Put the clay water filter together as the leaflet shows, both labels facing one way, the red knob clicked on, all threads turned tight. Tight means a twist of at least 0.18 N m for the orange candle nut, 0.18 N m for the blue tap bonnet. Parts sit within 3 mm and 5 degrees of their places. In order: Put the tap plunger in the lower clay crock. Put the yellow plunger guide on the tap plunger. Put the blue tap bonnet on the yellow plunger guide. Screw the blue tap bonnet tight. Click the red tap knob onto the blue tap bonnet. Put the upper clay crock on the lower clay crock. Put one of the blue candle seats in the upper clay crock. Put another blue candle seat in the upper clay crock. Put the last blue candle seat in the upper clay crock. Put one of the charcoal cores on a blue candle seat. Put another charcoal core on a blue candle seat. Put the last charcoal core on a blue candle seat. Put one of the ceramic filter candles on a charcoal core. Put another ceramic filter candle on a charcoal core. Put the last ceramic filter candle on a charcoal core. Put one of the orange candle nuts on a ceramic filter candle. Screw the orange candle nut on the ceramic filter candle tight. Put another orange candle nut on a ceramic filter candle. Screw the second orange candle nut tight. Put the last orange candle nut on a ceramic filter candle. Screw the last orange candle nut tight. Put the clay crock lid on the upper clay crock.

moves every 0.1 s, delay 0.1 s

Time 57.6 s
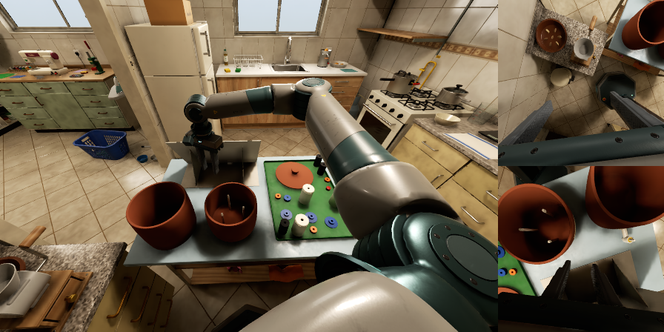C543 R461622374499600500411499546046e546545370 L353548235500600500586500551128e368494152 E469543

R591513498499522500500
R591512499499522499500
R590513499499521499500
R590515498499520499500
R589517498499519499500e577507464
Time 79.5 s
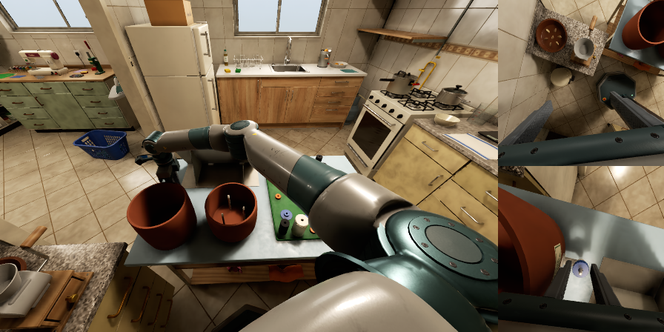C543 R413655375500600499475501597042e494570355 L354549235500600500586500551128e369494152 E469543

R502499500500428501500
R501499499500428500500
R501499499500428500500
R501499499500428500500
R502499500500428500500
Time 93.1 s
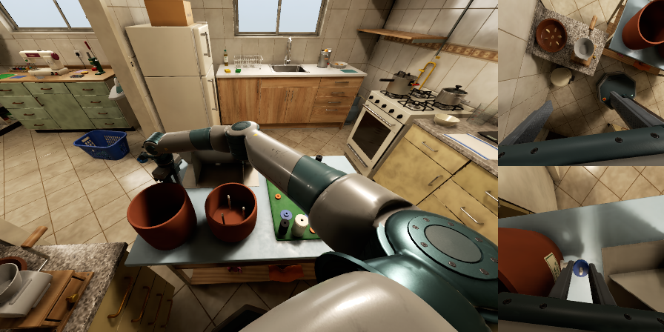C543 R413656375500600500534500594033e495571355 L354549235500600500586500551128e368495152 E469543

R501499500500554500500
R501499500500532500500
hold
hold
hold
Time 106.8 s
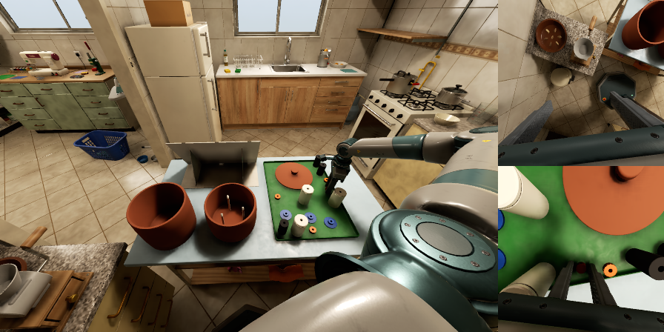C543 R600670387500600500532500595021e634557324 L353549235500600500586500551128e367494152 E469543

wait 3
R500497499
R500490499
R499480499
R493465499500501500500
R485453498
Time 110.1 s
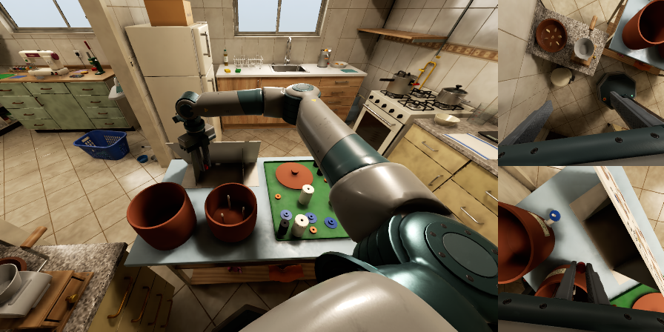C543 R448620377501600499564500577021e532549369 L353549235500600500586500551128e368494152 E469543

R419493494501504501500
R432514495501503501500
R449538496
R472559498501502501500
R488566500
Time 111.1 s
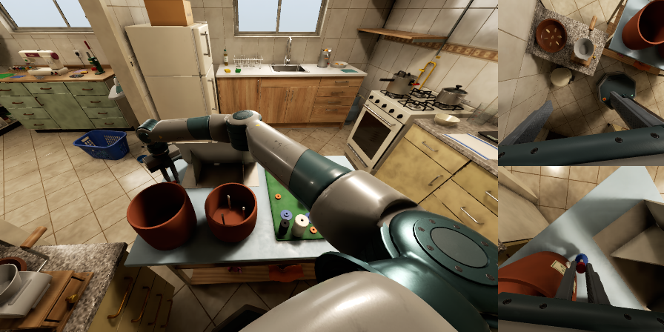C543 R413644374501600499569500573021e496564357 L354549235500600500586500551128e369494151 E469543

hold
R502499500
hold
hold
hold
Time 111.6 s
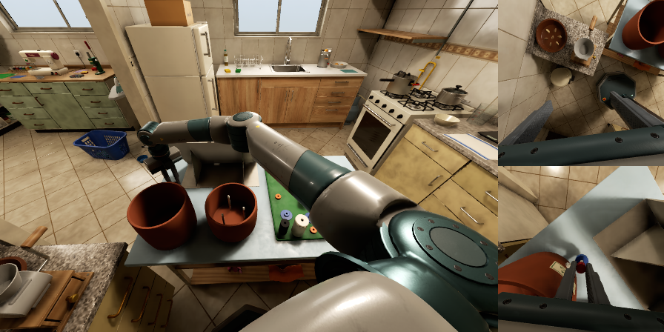C543 R413645374500600500569500573021e496564357 L354549235500600500586500551128e369494152 E469543

R503499500
R504499500
hold
hold
hold
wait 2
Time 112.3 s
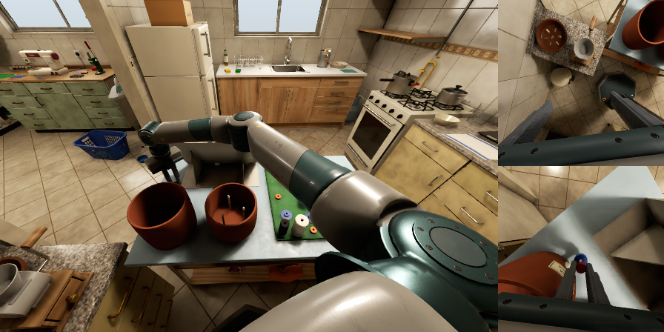C543 R414645375500600500569500573021e497564357 L354549235500600500586500551128e369494152 E469543

R500499500
R500501501
R500503501
R501505501
R501506500
R501506500
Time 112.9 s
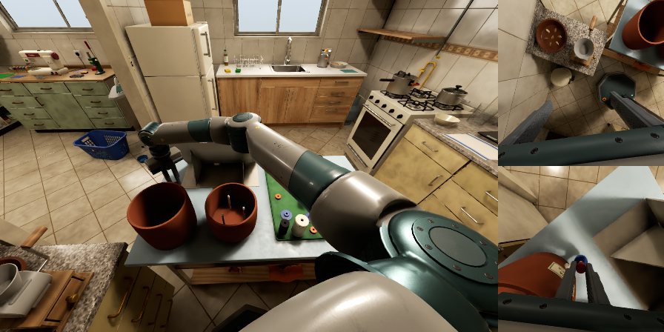C543 R413646375500600499569500573021e496565357 L354549235500600500586500551128e369494152 E469543

R502507499
R502508500
R502507500
R502509500
R502510500
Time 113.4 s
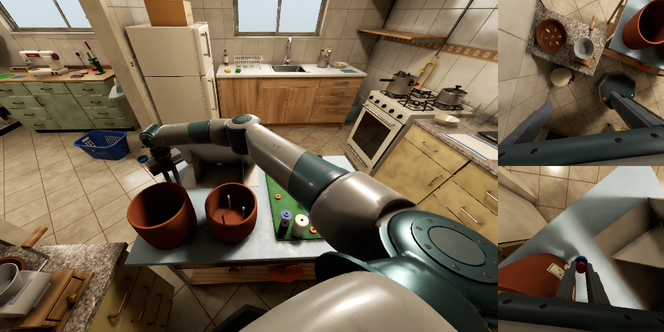C543 R413648375500600500569500573021e495566357 L354549235500600500586500551128e368494152 E469543

R502508500
R502505500
R502502500
R502500500
R502497500
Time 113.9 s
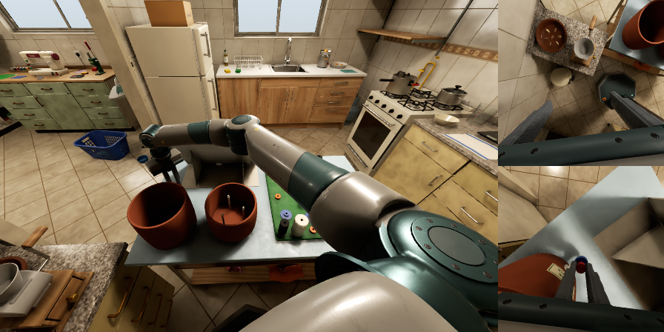C543 R413648375500600500569500573021e495566357 L353549235500600500586500551128e368494153 E469543

hold
hold
R502497500501500500515
hold
hold
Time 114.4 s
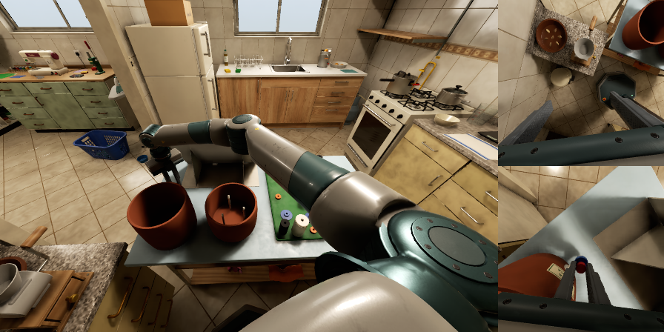C543 R413648375500600500569500573035e496566356 L354549235500600500586500551128e369494152 E469543

hold
R502498499
R502490499
R502477499
R501456500
R502437500
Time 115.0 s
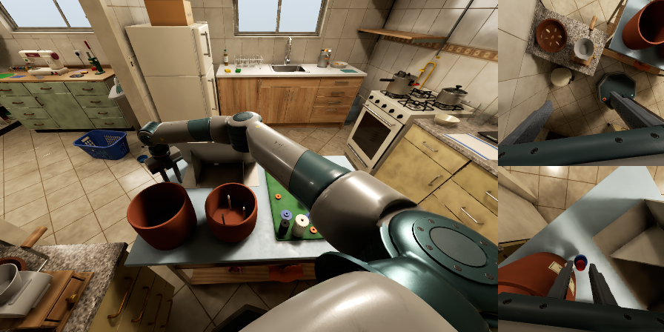C543 R414644375501600500569499573036e496564357 L354549235500600500586500551128e369494152 E469543

R512429498
R528430495
R550451492499499500500
R570475490e570484526
R584496488e581494525
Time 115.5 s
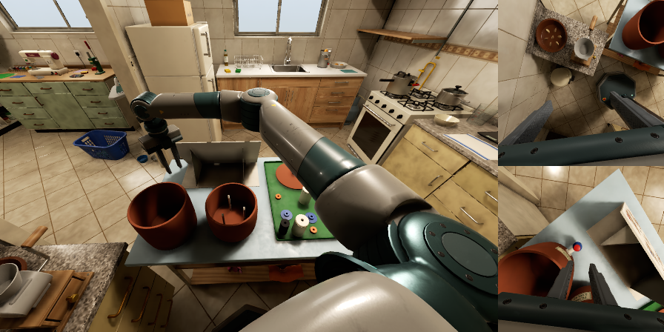C543 R423619374500600501568499573036e506550362 L354549235500600500586500551128e369494152 E469543

R590506487
R591510486
R590510485
R590510485499499499500
R591510485
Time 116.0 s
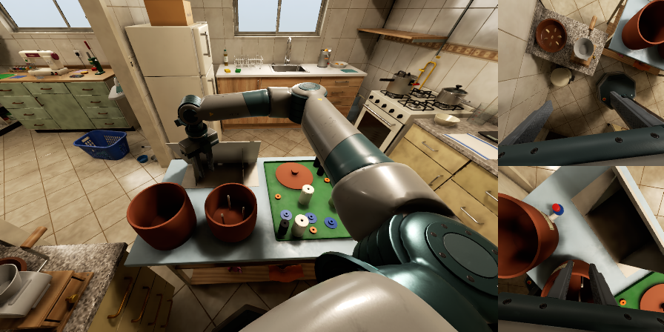C543 R458621368499600501568500573036e540549370 L353549235500600500586500551128e368495151 E469543

R589511486
R586513486e580507487
R570518488e566509486
R550523492e545508489
R527521495e524510493
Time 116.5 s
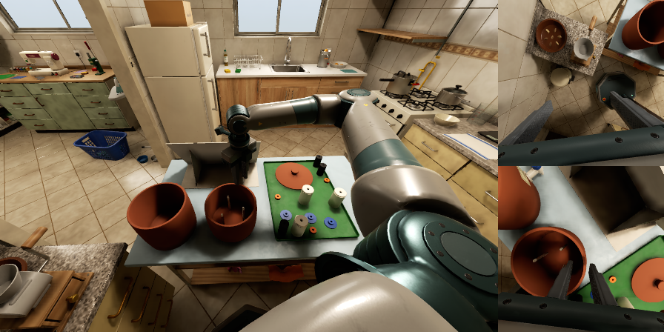C543 R491626363499600501568500574036e574551367 L353549235500600500586500551128e367495152 E469543

R512513497e509505498
hold
hold
hold
hold
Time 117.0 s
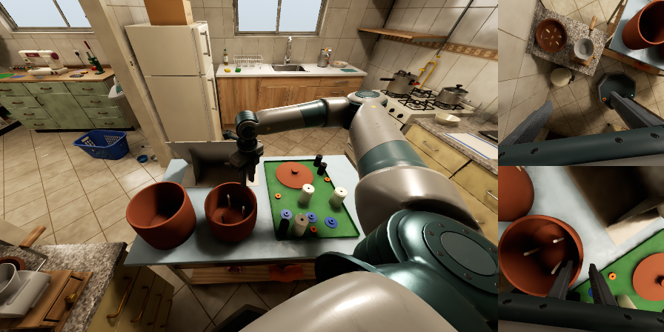C543 R496629362500600500568500574036e580552365 L353548235500600500586500551128e368494152 E469543

hold
hold
R500500500
hold
R500500500
hold
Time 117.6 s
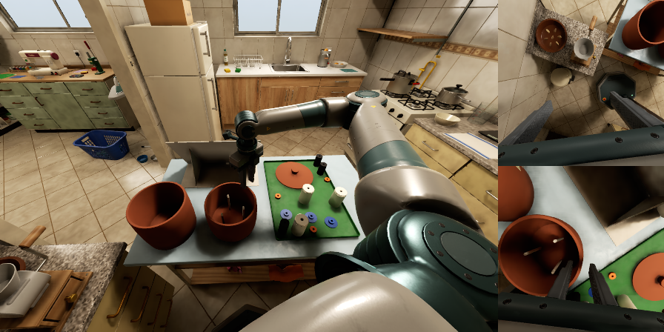C543 R496630362500600500567500574036e580552365 L353548235500600500586500551128e368494152 E469543

hold
R502510499
R503521498
R503534498
R502541499
R501545499
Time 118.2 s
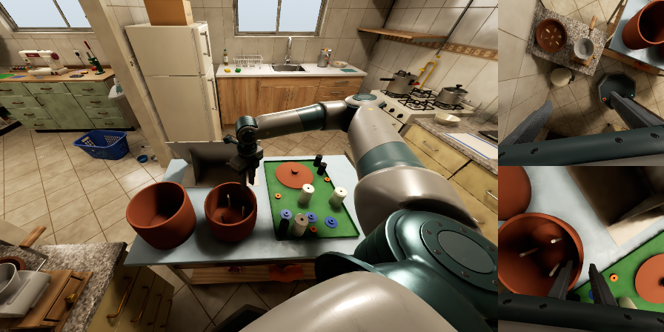C543 R496635362501600500568500574036e580555365 L353548235500600500586500551128e368494152 E469543

R501545499
R501542499e495519500
R501538499
R501529499
R501521499
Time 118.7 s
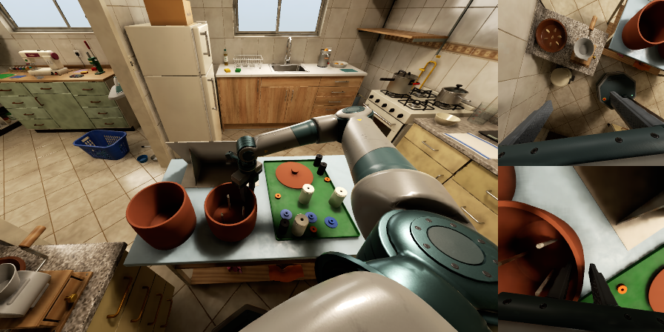C543 R496653362501600500568500574036e578564365 L353548235500600500586500551128e368494152 E469543

R501511500
hold
R501501499
hold
hold
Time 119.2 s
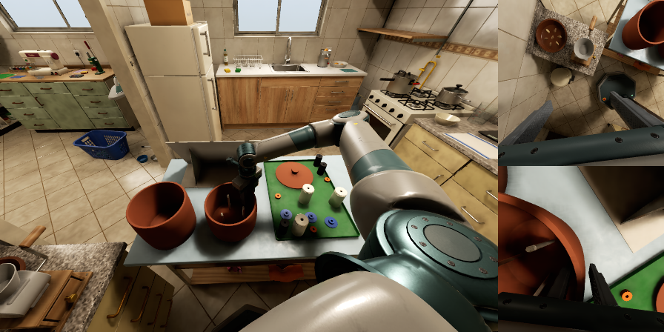C543 R496659362500600500568500574036e577567365 L353548235500600500586500551128e368494152 E469543

R501499500500500501464
hold
hold
R501499500500500500500
hold
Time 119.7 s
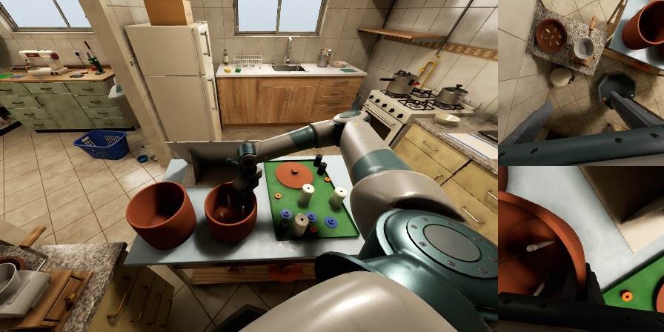C543 R496659362500600500567500574011e578567365 L353548235500600500586500551128e368494152 E469543

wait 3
R501496500
R501491500
R501484500
R500476500
R499472499
R497471496
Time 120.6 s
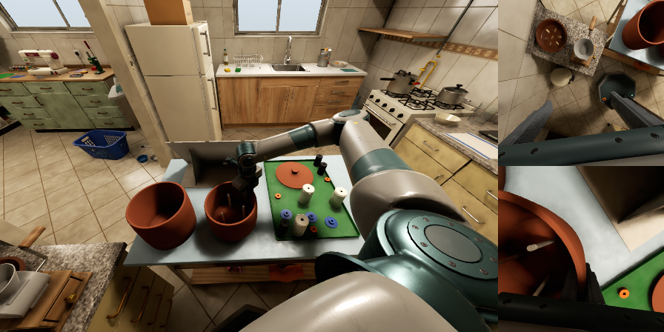C543 R497657362503600503567496574011e577566365 L353548235500600500586500551128e368494151 E469543

R498470495
hold
hold
hold
hold
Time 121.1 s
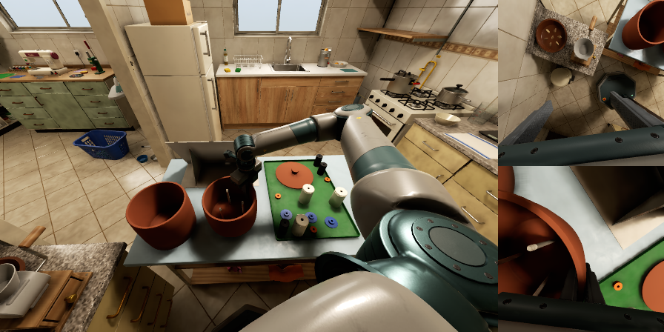C543 R497649362504600503567495574011e577562365 L353548235500600500586500551128e368494151 E469543

R499494497494500506500
R500493496493500507500
R500493496493500507500
R500493496494500506500
R499494497
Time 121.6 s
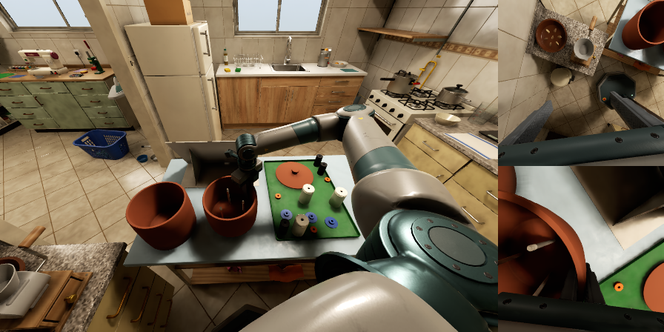C543 R497649362501600502567498574011e579562364 L353548235500600500586500551128e369494151 E469543

R499494497495500505500
hold
R500494497494500505500
hold
hold
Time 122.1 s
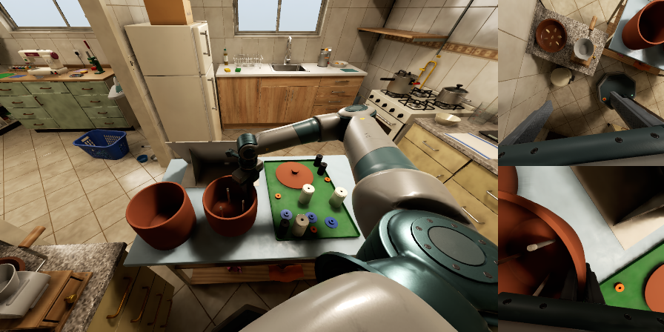C543 R497649362500600501567499574011e580562364 L353548235500600500586500551128e368494151 E469543

hold
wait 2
R499493495
R498493494
hold
R498493495
